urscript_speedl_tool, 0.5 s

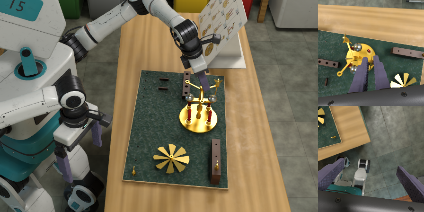R -187 940 696, 0 100 0, -47 0 -88, 128. L 185 1012 1078, 33 94 8, 23 0 -97, 13. Base. Camera 2137, 2 72 69, 100 -2 0

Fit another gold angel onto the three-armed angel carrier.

speedl(in_tool([0.000, 0.000, 0.000, 0.00, 0.00, 0.00]), a=5) # right
rq_move(0) # right
speedl(in_tool([-0.025, 0.001, 0.058, 0.01, 0.00, -0.01]), a=5) # left
rq_move(239) # left
set_base([0.000, 0.000, 0.000])
